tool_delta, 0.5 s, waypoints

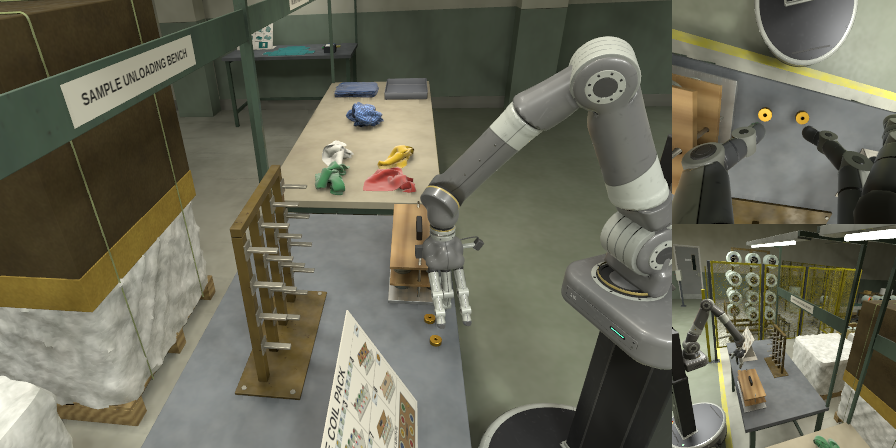R 230 775 961, 3 100 -2, 6 -3 -100, 49, tips 0 -37 176, 30 124 157, 0 35 178, -30 124 157. Base. Camera 902, -3 50 87, 100 5 0

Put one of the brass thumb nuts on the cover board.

R481545564504498442501t500500500i500500500m500500500r500500500 B500500500
